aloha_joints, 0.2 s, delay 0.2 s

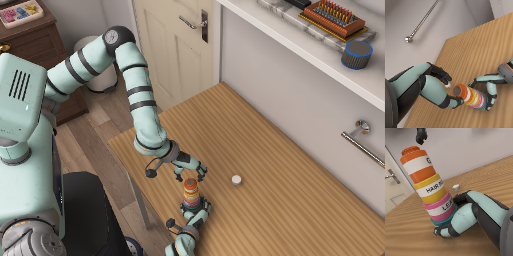R joints 38 52 -60 106 15 -5 115, 461 -43 20, -8 93 -37, 100 9 0, 52, tips 14 8 105, 19 72 105, 4 73 105. L joints 125 35 -104 112 -131 67 -98, 461 -44 173, 0 -1 -100, -96 26 0, 44, tips 15 -11 104, 17 -67 105, 3 -67 105. Torso joints 216. Base. Camera 353 -604 1062, 14 64 -76, 96 -27 -4
[2.178, 0.612, -1.823, 1.962, -2.295, 1.169, -1.704, 0.55, 0.015, -0.011, 0.104, 0.017, -0.067, 0.105, 0.003, -0.067, 0.105, 0.660, 0.901, -1.046, 1.844, 0.268, -0.088, 2.006, 0.65, 0.014, 0.008, 0.105, 0.019, 0.072, 0.105, 0.004, 0.073, 0.105, 0.216, 0.000, 0.000, 0.000]

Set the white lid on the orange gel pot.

[2.240, 0.397, -1.855, 1.686, -2.128, 1.600, -1.425, 0.55, 0.013, -0.011, 0.104, 0.018, -0.068, 0.105, 0.003, -0.068, 0.105, 0.663, 0.900, -1.052, 1.839, 0.268, -0.087, 2.005, 0.46, 0.013, 0.040, 0.098, 0.017, 0.050, 0.102, 0.004, 0.061, 0.104, 0.216, 0.000, 0.000, 0.000]
